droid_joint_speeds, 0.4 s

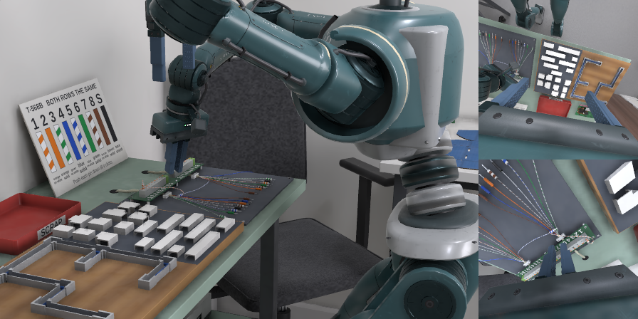R joints 96 13 -105 96 -98 80 -65, 459 -16 874, 21 -10 -97, 50 87 2, 11. L joints 132 50 -98 113 -56 102 -116, 353 200 1126, 0 0 -100, 0 100 0, 110. Torso joints 347. Base. Camera -212 1418 1376, 33 -90 -29, -94 -35 1

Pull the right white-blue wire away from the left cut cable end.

[-0.07, 0.08, 0.05, -0.01, 0.09, 0.03, 0.59, 0.90, 0.00, 0.00, 0.00, 0.00, 0.00, 0.00, 0.00, 0.00, 0.000, 0.000, 0.000, 0.000]
